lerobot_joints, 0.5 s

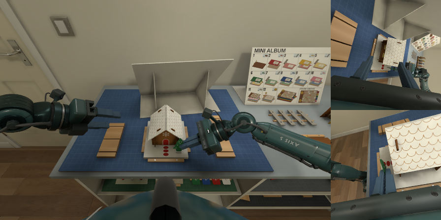R joints 44 53 -62 114 -78 49 -52, 383 -66 75, -1 81 -58, 100 1 0, 2. L joints 52 81 -57 135 -98 39 65, 406 176 183, 48 -62 -62, 0 -71 71, 60. Torso joints 368. Base. Head 0 43. Camera 112 0 501, 73 0 -68, 0 -100 0
{"right_j1.pos": 43.6, "right_j2.pos": 53.2, "right_j3.pos": -62.2, "right_j4.pos": 113.7, "right_j5.pos": -78.0, "right_j6.pos": 49.4, "right_j7.pos": -52.5, "right_grip.pos": 2, "left_j1.pos": 52.3, "left_j2.pos": 80.7, "left_j3.pos": -57.4, "left_j4.pos": 135.2, "left_j5.pos": -97.7, "left_j6.pos": 39.0, "left_j7.pos": 64.7, "left_grip.pos": 54, "t1.pos": 368.2, "forward.pos": 0.0, "left.pos": 0.0, "turn_left.pos": 0.0, "pan.pos": 0.0, "tilt.pos": 43.0}

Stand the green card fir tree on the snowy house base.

{"right_j1.pos": 42.7, "right_j2.pos": 53.1, "right_j3.pos": -62.9, "right_j4.pos": 113.5, "right_j5.pos": -79.7, "right_j6.pos": 48.1, "right_j7.pos": -51.8, "right_grip.pos": 0, "left_j1.pos": 52.3, "left_j2.pos": 80.7, "left_j3.pos": -57.4, "left_j4.pos": 135.2, "left_j5.pos": -97.7, "left_j6.pos": 39.0, "left_j7.pos": 64.7, "left_grip.pos": 54, "t1.pos": 368.2, "forward.pos": -0.1, "left.pos": -0.1, "turn_left.pos": 0.0, "pan.pos": 0.1, "tilt.pos": 42.9}
